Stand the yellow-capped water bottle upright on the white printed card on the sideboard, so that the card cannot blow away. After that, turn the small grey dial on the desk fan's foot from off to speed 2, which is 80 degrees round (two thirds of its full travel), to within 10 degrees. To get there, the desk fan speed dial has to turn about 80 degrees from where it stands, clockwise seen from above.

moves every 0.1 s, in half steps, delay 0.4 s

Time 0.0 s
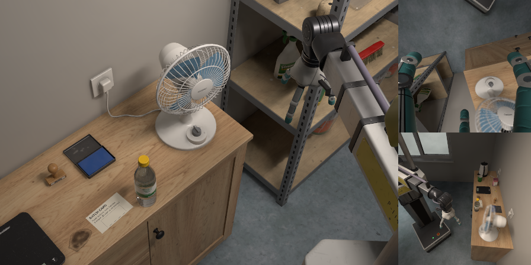C552 R580773494500600500400500502142t500418647i571541647m429541647e586711469

hold
R492500500504506502500t500504500i497498500m503498500
R478500503508514502500t500505500i496498500m504498500
R460498504512526505500i496498500m504498500
R444496507519536509500t500504500i496498500m504498500
R434494506523542513500t500503500i497498500m503498500
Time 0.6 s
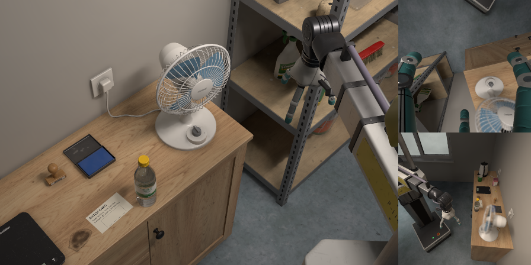C552 R580773494500600500400500502142t500418647i571541647m429541647e586711469

R430490504523546517500t500503500
R426488502521546521500t500503501i495497501m505497501
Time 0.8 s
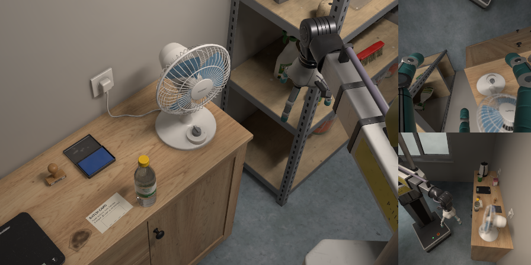C552 R578773495499600503400499507141t500421647i568539647m432539647e585711468

R426486500519546525500t500512502i483490503m517490503
R426482496518546529500t500500499i500500499m500500499
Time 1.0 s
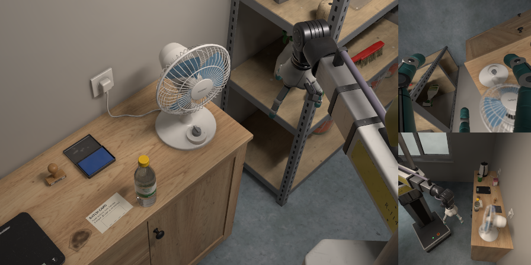C552 R570772496497599512403494523135t500424647i565538647m435538647e581711465

R427480492518544531500t500505501i493496501m507496501
R427478490516542533500t500494499i509505498m491505498
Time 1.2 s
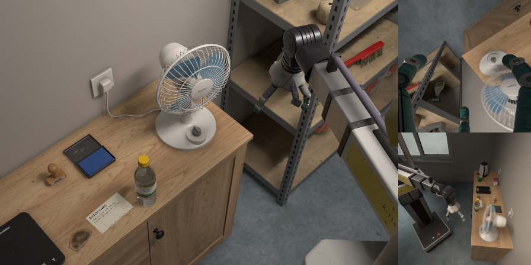C552 R562771496493597521409485539132t500426647i564537647m436537647e577711460

R427474488514540535500
R429472486510538539500
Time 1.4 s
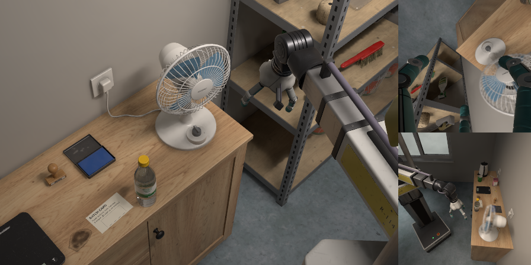C552 R554769497488595529419474552115t500432648i556532649m444532649e572711456

R431470482508538542500t500498499i503502499m497502499
R431468480506536544500
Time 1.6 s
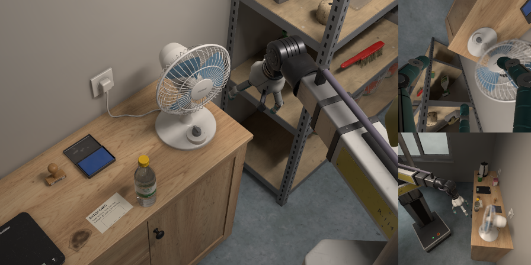C552 R546767496483591538432461562117t500431648i557533648m443533648e568711451

R431466476504532544500
R434466474503530546500
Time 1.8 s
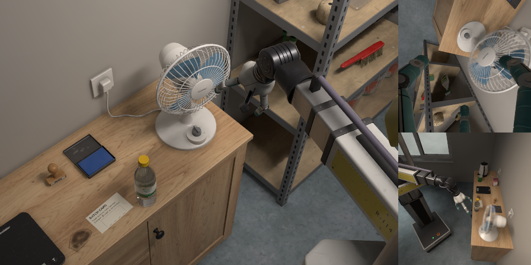C552 R537764495477586545448450569127t500428647i561535648m439535648e565711446

R436462472501530548500
R438462467497528550500
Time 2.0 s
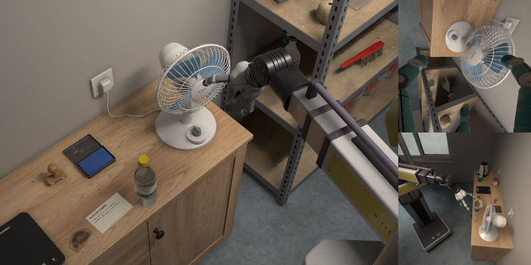C552 R530761493471581551466442574130t500427647i563536647m437536647e562711441

R440460465495524550500
R442458463495522550500
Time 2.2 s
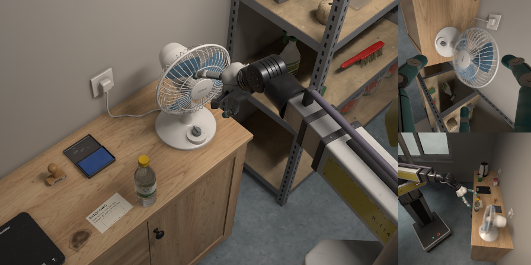C552 R522757490464575556485437576130t500427647i563536647m437536647e559711436

R444456459493520550500
R448456457489518553500
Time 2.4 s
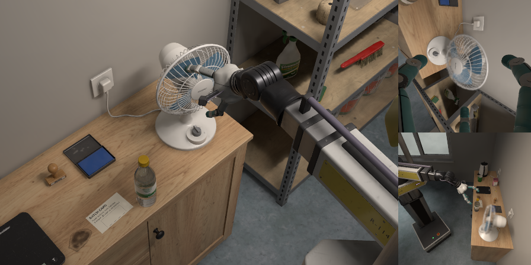C552 R515753487458568560505436577130t500427647i563536647m437537647e557711431

R450456457487516553500
R451454455487514553500
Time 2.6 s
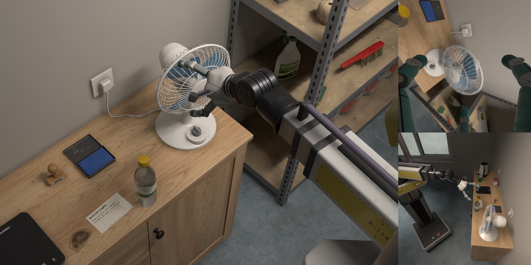C552 R508749483451561562524441577130t500427647i563536647m437537647e555711426

R455454450485510553500
R461456452485508549500
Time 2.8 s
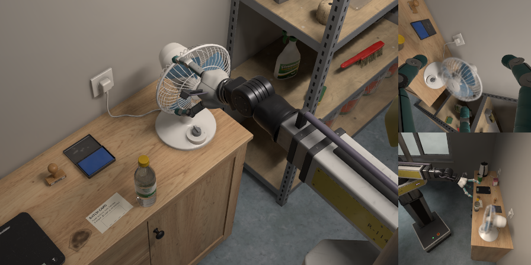C552 R504745480447555564536447576130t500427647i563536647m437537647e553711421

R467460456484506543500
R474468465488502535500
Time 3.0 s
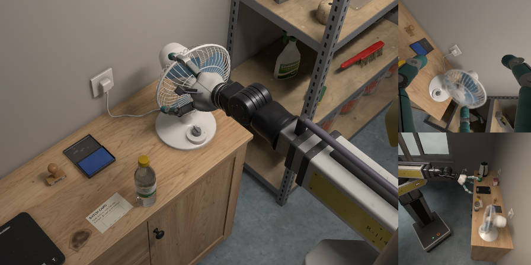C552 R497739474439546565553463576130t500427647i563536647m437537647e552711416

R483478477491502523500
R491488486495500512500
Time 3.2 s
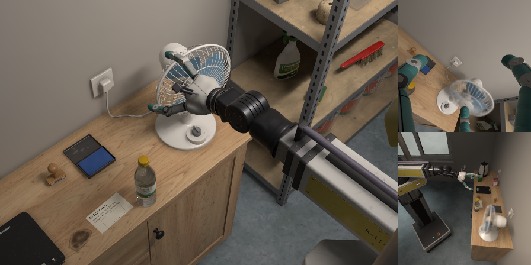C552 R493735470435539565560474576130t500427647i563536647m437537647e551711412

R496494494498500506500
hold
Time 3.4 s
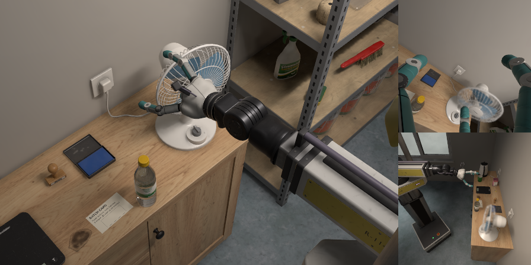C552 R488730464430531565566492575130t500427647i563536647m437537647e550711407

hold
hold
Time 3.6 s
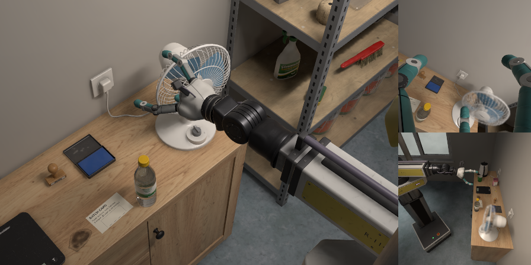C552 R487728462429528564567499575130t500427647i563536647m437537647e550711406

R500504500
R500510500e500510500
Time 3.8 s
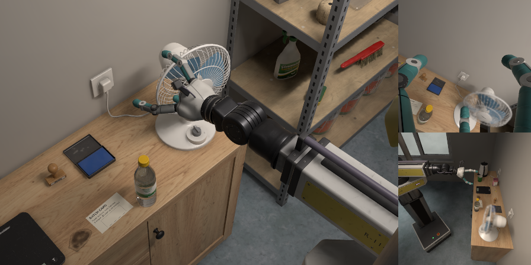C552 R486728461428527564567500575130t500427647i563536647m437537647e550711405

R500522500e500520500
R500532500e502532500
R500542500e500540500
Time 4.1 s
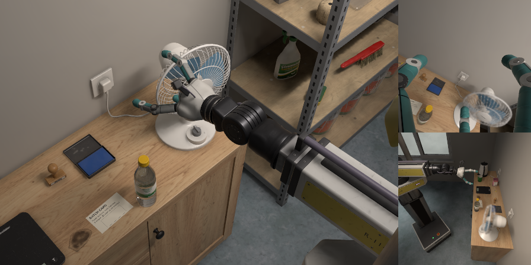C552 R486728461428527564567500575130t500427647i563536647m437537647e550711405

R500550500e500544502
R502558500e500546502
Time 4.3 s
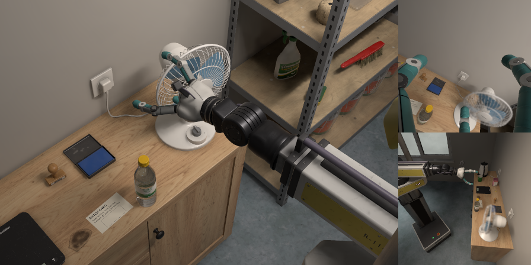C552 R486729461428527564567500575130t500427647i563536647m437537647e550712405

R502556500e500544502
R500554500e500544502
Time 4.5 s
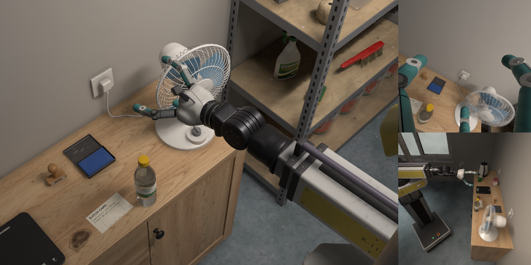C552 R486733461428527564567500575130t500427647i563536647m437537647e550715405

R500550500e500544500
R500548500e500544500
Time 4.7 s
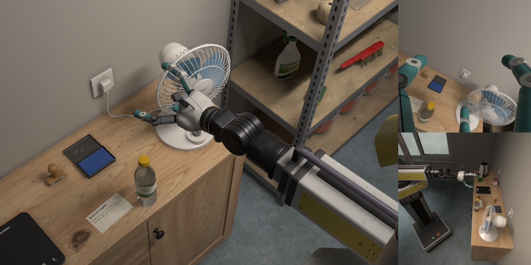C552 R486739461428527564567500575130t500427647i563536647m437537647e550720405

R500548500e500544500
R500552500e500544502
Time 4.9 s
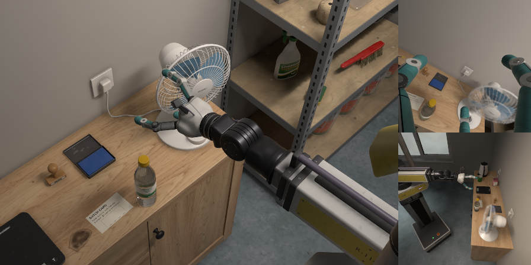C552 R487744461428528564567500575130t500427647i563536647m437537647e550725405

R500552500e500544500
R500550500e500544500
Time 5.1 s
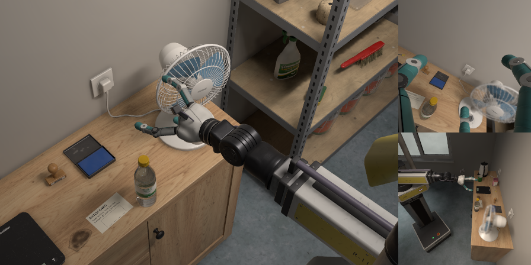C552 R486748461428529564567500575130t500427647i563536647m437537647e550730405

R500550500e500544500
R500548500e500544500
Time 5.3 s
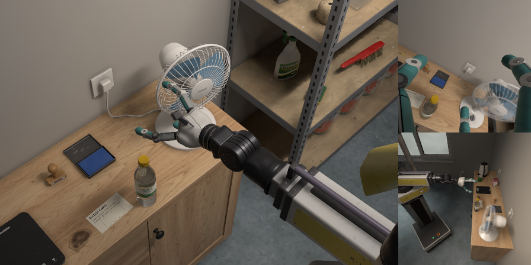C552 R487753461428528564567500575130t500427647i563536647m437537647e550735405

R500550500e500544500
R500550500e500544500
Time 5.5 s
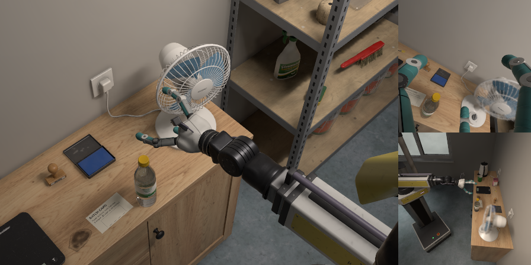C552 R486759461428529564567500575130t500427647i563536647m437537647e550740405

R500550500e500544500
R500550500e500544500
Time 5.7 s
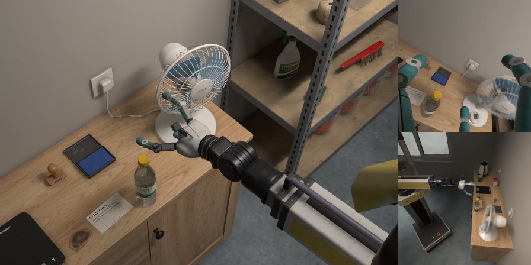C552 R486763461428529564567500575130t500427647i563536647m437537647e550745405

R502546500e502544500
R502538500e502544500
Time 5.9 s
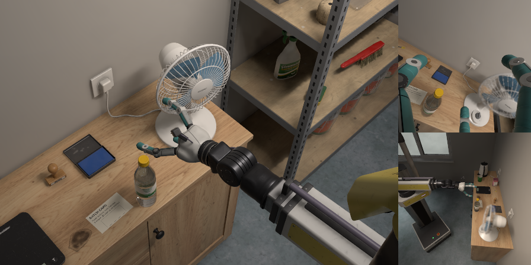C552 R486769461428528564567500575130t500427647i563536647m437537647e550750405

R500526500e502532500
R500512500
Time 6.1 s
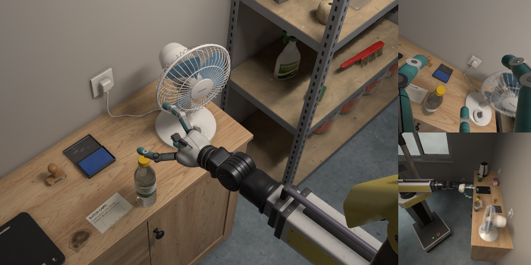C552 R486774461428528564567500575130t500427647i563536647m437537647e550755405

R500502500
hold
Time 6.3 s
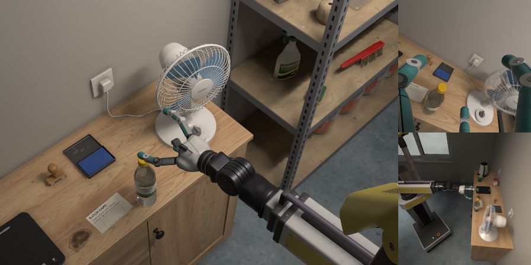C552 R487779461428528564567500575130t500427647i563536647m437537647e550760405

hold
hold
